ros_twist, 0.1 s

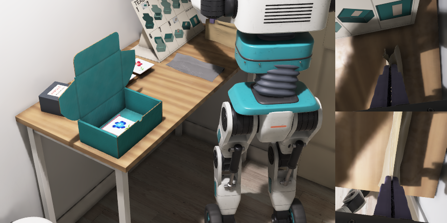R 481 6 101, 0 0 -100, 76 -65 0, 2. L 587 131 104, 1 0 -100, 76 -65 1, 3. Base. Camera -1607 572 1106, 82 -8 -57, -10 -99 0

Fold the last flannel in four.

right_twist: {linear: {x: 0.004, y: -0.004, z: 0.071}, angular: {x: 0.01, y: -0.01, z: 0.03}}
right_gripper: {position: 0.000}
left_twist: {linear: {x: -0.003, y: 0.001, z: 0.067}, angular: {x: 0.00, y: 0.00, z: 0.00}}
left_gripper: {position: 0.001}
cmd_vel: {linear: {x: 0.000, y: 0.000}, angular: {z: 0.00}}
